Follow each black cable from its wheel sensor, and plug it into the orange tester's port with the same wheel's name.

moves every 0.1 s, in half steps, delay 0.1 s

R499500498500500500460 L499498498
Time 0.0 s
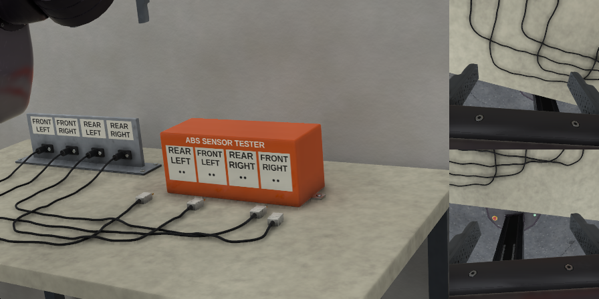C516 R452528546500600500595500469110e507457494 L382549611500600500595500469110e324463565

R503506501500500500460
R505518509500500500460e498498505
R511536519e494496506
R517556530502500499460e490496512
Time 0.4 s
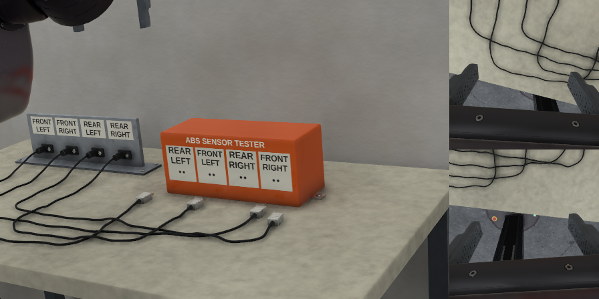C516 R453531548500600499595500469099e507457495 L382549611500600500595500469110e324463565

R521572539504500499460e494506524
R525582544508500497460e500520534
R525590546512500498473e505532538
R525594544516500496500e511542541
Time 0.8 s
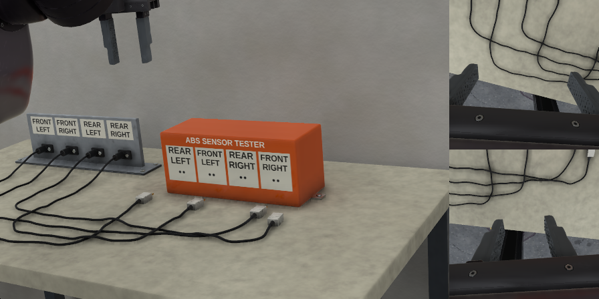C516 R458548557501600503595500469041e505458499 L382549611500600500595500469110e324463565

R524594542519500493500e518558543 L501498496
R524592542521500493500e518566543
R523592541521504494500e522578537
R525594540521510494500e523592534
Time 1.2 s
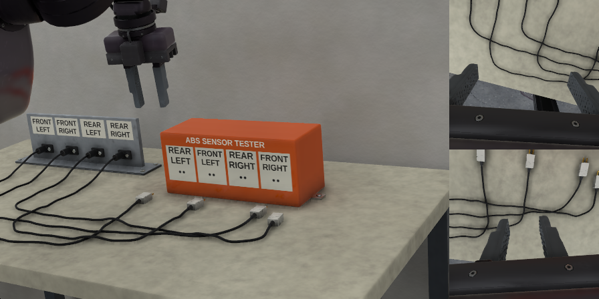C516 R463569567506599516595500468036e509469508 L382549611500600500595500469110e324463565

R524596538521516493500e519604534
R524596536518520491500e508598533
R523594534514520493500e501594527
R520590531509518497500e499594520
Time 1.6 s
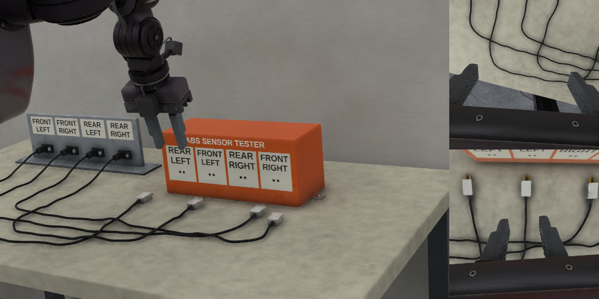C516 R469591576514595528590499457036e512490515 L382549611500600500595500469110e324463565

R518582525506514498500e495578517
R514568521e492552513
R509548514
R505532509
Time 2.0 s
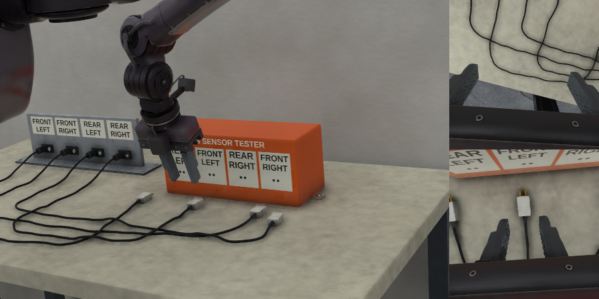C516 R473607582517594529586500450036e511506519 L382549611500600500595500469110e324463565

R503518503e494522502 L499500496
hold
hold
hold
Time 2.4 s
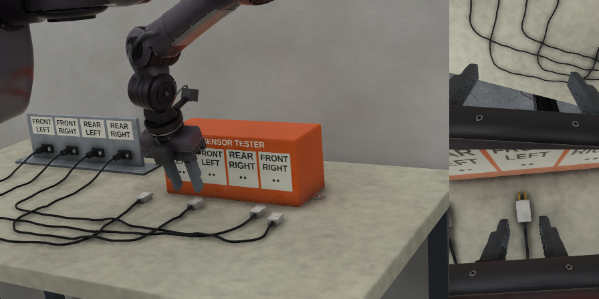C516 R473611583517594529586500450036e511510519 L382549611500600500595500469110e324463565

hold
hold
hold
R499498496
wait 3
R503510501
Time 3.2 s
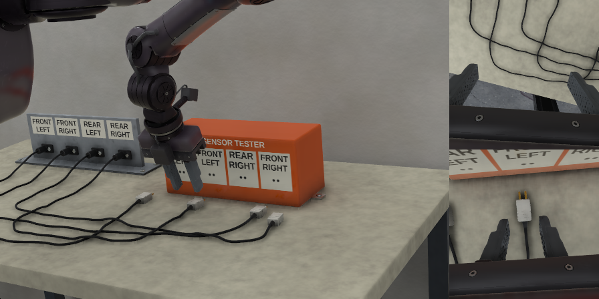C516 R473611582517594530586500450036e511509519 L382549611500600500595500469110e324463565

R504522505
R505534509
R506538511
R505532507e496532499
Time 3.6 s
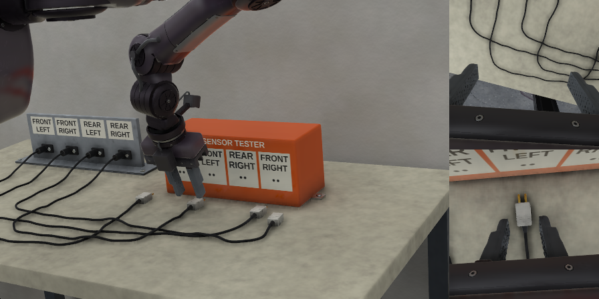C516 R474616584517594529586500450036e510512520 L382549611500600500595500469110e324463565

R503520503e497528497
R502508499e499514498
hold
hold
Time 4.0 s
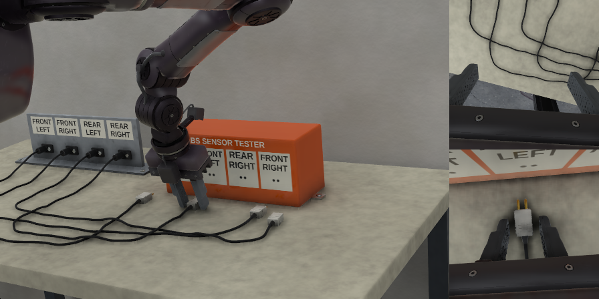C516 R475621585517594529586500450036e509517519 L382549611500600500595500469110e324463565

hold
R501498497500500500464
hold
hold
hold
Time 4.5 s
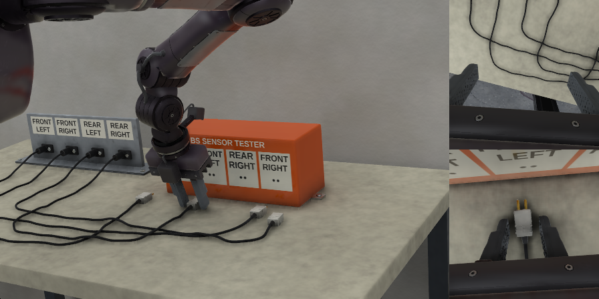C516 R475621585517594529586500450036e509517519 L382549611500600500595500469110e324463565

hold
hold
hold
R499488498
R501472497
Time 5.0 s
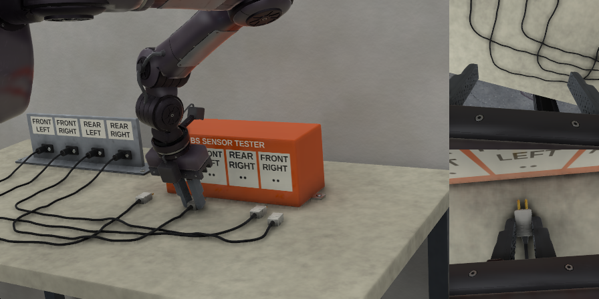C516 R475621585517594529586500450019e509517519 L382549611500600500595500469110e324463565

R516456490
R533450480
R553460470e534472458
R564478466500502500500e535480451
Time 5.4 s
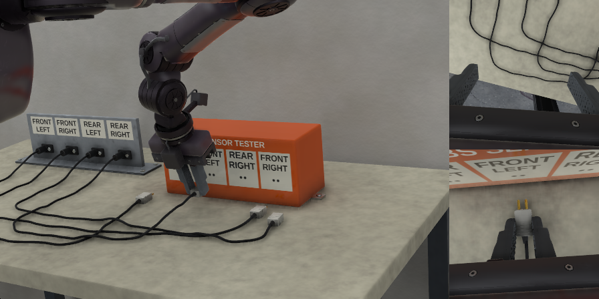C516 R478612584517594530586500450019e514513515 L382549611500600500595500469110e324463565

R560490472e531488455
R548496480
R531498493
R518502502
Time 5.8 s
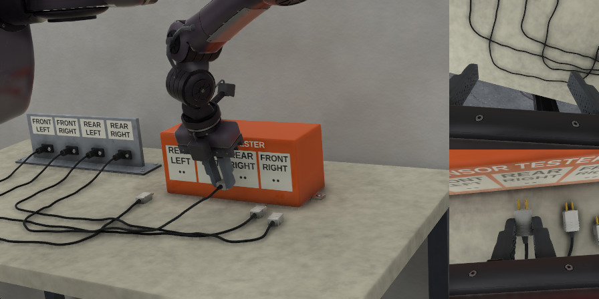C516 R491609578517594530586500449019e520509505 L382549611500600500595500469110e324463565

R508502504
hold
hold
hold
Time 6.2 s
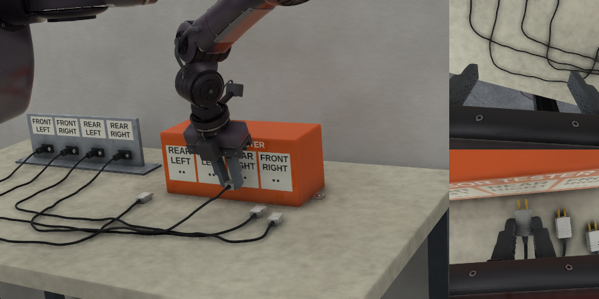C516 R494610578517594530586500449019e521509504 L382549611500600500595500469110e324463565

R501498502
R503498508498498501500
R503498509
R503498509
R506498511
